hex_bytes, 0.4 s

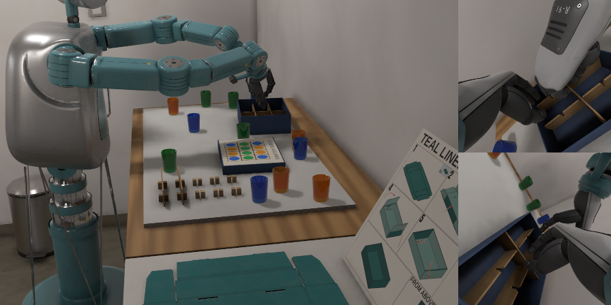R 94 526 1907, 29 95 6, -11 -3 99, 13, tips 15 33 124, 21 61 126, 5 61 125. L 91 509 1986, 4 100 0, -100 4 -3, 25, tips 15 -26 124, 21 -66 125, 4 -66 125. Base. Camera 613, -1 34 94, 100 3 0

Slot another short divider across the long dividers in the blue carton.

91A55D66988494799EDB88008008008008008008008008007FE8097A480280481CD358027F17FF8008028018008207FF800800800
